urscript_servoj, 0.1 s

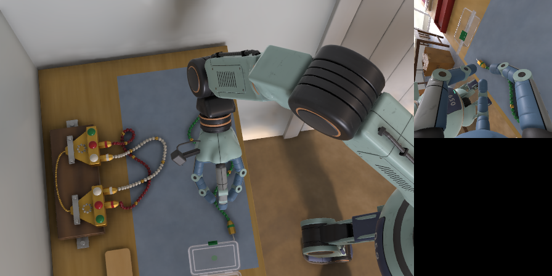R joints 39 41 100 43 77 21, 366 -133 57, 0 77 -63, 1 -63 -77, 26, tips 0 -21 146, 19 11 147, -18 10 147. Torso joints 227. Base. Camera 429 124 1299, -4 -29 -96, -99 10 1
servoj([0.6790, 0.7096, 1.7473, 0.7560, 1.3408, 0.3612])
rq_move(208)
set_thumb([0.000, -0.021, 0.146])
set_index([0.019, 0.011, 0.147])
set_middle([-0.018, 0.010, 0.147])
set_torso([0.227])
set_base([0.000, 0.000, 0.0000])

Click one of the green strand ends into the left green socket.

servoj([0.6497, 0.7243, 1.7220, 0.6985, 1.3548, 0.3384])
rq_move(207)
set_thumb([0.000, -0.022, 0.147])
set_base([0.000, 0.000, 0.0003])
